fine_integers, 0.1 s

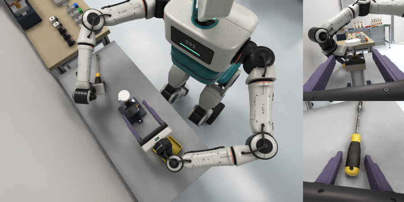R 471 -329 21, -40 -46 -79, -75 66 -1, 54. L 476 -21 174, -21 -98 0, -98 21 1, 90. Base. Camera 592 265 961, -23 -31 -92, -66 75 -9
47095,-32932,2083,10402,-22961,3630,5388,47568,-2059,17379,10556,-12928,10488,8993,0,0,0

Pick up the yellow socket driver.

47105,-32855,2076,10410,-22963,3626,1388,47554,-2067,17376,10556,-12927,10486,8993,0,0,0
